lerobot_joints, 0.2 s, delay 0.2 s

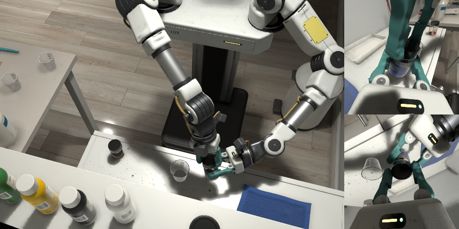R joints 2 63 47 77 -54 39 -118, 555 102 126, 26 26 -93, 5 96 28, 40. L joints 67 115 74 89 -14 28 50, 566 110 91, 54 -83 -14, -81 -46 -37, 39. Torso joints 691. Camera 951 138 1029, -49 -17 -86, -28 96 -3
{"right_j1.pos": 1.9, "right_j2.pos": 63.1, "right_j3.pos": 47.2, "right_j4.pos": 77.4, "right_j5.pos": -54.1, "right_j6.pos": 39.2, "right_j7.pos": -118.1, "right_grip.pos": 56, "left_j1.pos": 67.1, "left_j2.pos": 115.3, "left_j3.pos": 73.6, "left_j4.pos": 88.8, "left_j5.pos": -13.9, "left_j6.pos": 28.4, "left_j7.pos": 50.3, "left_grip.pos": 55, "t1.pos": 690.5}

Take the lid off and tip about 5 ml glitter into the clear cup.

{"right_j1.pos": 5.5, "right_j2.pos": 66.3, "right_j3.pos": 53.8, "right_j4.pos": 78.0, "right_j5.pos": -62.3, "right_j6.pos": 42.2, "right_j7.pos": -154.8, "right_grip.pos": 43, "left_j1.pos": 67.0, "left_j2.pos": 115.2, "left_j3.pos": 73.4, "left_j4.pos": 88.8, "left_j5.pos": -13.8, "left_j6.pos": 28.2, "left_j7.pos": 50.5, "left_grip.pos": 1, "t1.pos": 691.4}
